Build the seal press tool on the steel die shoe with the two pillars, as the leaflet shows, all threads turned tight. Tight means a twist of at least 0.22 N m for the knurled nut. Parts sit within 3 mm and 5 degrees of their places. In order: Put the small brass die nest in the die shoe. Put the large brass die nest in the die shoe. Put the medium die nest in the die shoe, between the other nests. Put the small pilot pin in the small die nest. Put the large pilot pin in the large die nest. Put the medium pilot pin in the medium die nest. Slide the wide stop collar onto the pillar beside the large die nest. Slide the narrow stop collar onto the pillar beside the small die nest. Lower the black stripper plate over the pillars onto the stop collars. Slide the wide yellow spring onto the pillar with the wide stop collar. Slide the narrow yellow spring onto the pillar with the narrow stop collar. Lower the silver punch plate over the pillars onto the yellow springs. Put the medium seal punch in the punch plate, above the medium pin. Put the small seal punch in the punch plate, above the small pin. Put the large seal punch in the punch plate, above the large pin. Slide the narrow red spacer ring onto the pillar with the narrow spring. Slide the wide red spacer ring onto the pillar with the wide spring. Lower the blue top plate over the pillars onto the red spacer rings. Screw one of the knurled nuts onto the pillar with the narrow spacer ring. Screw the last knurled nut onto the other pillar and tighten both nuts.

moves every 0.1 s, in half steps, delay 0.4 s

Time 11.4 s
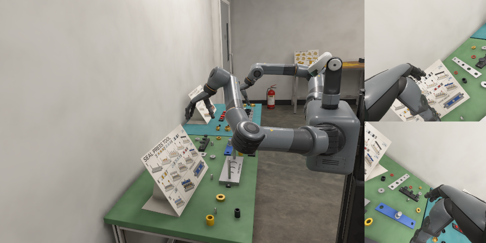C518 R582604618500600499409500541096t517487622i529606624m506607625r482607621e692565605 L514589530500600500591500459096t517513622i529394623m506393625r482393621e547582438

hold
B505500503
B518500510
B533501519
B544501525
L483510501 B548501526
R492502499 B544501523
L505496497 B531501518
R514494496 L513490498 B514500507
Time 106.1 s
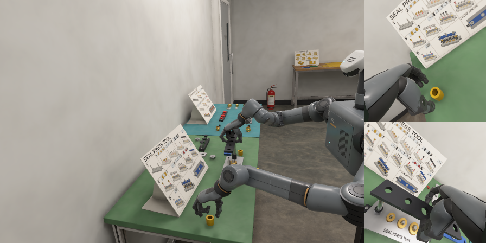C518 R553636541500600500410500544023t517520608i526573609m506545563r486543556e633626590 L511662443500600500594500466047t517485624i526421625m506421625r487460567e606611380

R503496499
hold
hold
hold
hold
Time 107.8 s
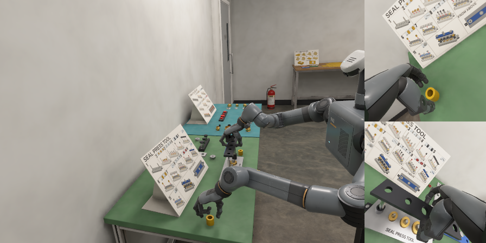C518 R553641540502600501411501545023t517520608i526573609m506545563r486543556e634628589 L512667446500600500594500467047t517485624i526421625m506421625r487460567e606614382

R500514500 Lt501489498i500505499m500506498r500500498
R500516500 Lt502479494i499510498m500510496r500500497
R503520499 Lt502476493i499513497m500513496r500500497
R503528499 L501498498t502477492i499512497m500513496r500500497
R502536501 Lt502477492i499512497r500500497
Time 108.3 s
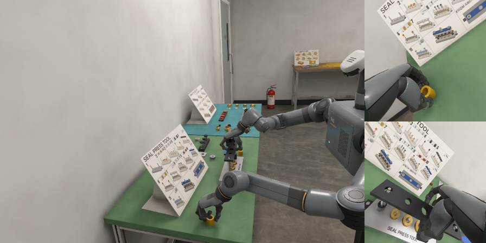C518 R553646540502600501411501545023t517520608i526573609m506545563r486543556e635630590 L512670446500600500594500467027t517474623i526430624m506430624r487460566e606615382

R502542501 Lr500500497
R503542499 Lt502478493r500500497
R503534499 Lt502479493i499511497
R503524499e508504502 Lt502481494i499510497m500511496r500499497
R503516499e505500504 Lt502482495i499509498
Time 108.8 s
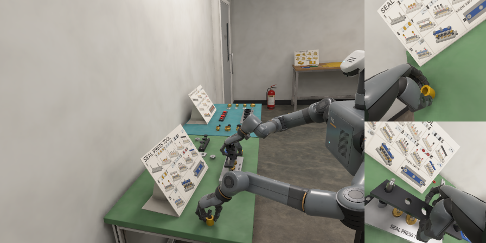C518 R553656540502600501411501545023t517520608i526573609m506545563r486543556e638633590 L512670446500600500594500467023t517471623i525432624m506432624r487460561e606615382

R502510501 Lt502483495m500510497
Lt502484495i499508498m500509497r500499499
R502500501
Lt502485496i499507498r500499499
hold
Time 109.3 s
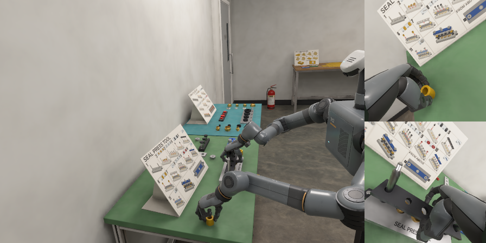C518 R553664540501600501411501545023t517520608i526573609m506545563r486543556e640635590 L512670446500600500594500467023t517472623i525432625m506432624r487459557e606615382

R500496500500500500500 Li499508498
hold
hold
hold
hold
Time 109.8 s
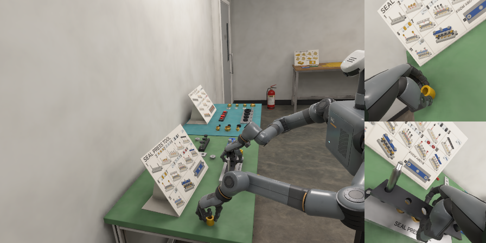C518 R553664540501600501411501545023t517520608i526573609m506545563r486543556e640635590 L512670446500600500594500467023t517472623i525432624m506432625r486457556e606615382

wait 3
Rt502517495i499484494 L502496501
R502500501t501508498i499492498 L502482501t502483495
Rt500499500i500499500 L501466503500502500500
Ri500501500 L502448507498506499500
Rt500498500i500501500 L506436515498510499500
Rt500498500i500502500 L513426532500514500500
R500498500t500497500i500503499 L522424549500516500500
R500484500t500495503i500506503m500499505r500498504 L527426566500518500500
